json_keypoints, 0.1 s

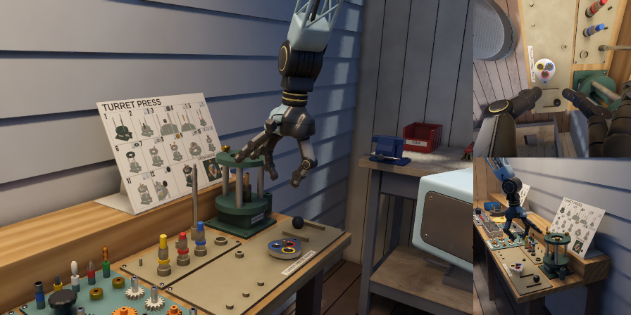R 695 28 207, 9 4 -100, 93 35 10, 38, tips 0 -31 176, 30 124 157, 0 30 178, -30 124 158. Camera -99 604 488, 85 -47 -24, -48 -88 2
{"arm": {"points": [683.7, 24.1, 326.9, 667.8, 18.2, 204.6, 721.5, 38.5, 210.2], "thumb": [0.0, -31.3, 175.5], "index": [30.3, 124.4, 156.9], "middle": [0.0, 29.7, 178.0], "ring": [-30.3, 123.9, 157.8]}}

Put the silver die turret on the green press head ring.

{"arm": {"points": [673.6, 22.5, 273.7, 657.7, 15.9, 151.4, 711.1, 38.2, 157.1], "thumb": [0.0, -31.4, 175.2], "index": [30.3, 123.8, 157.6], "middle": [0.0, 30.0, 178.1], "ring": [-30.3, 124.8, 157.2]}}
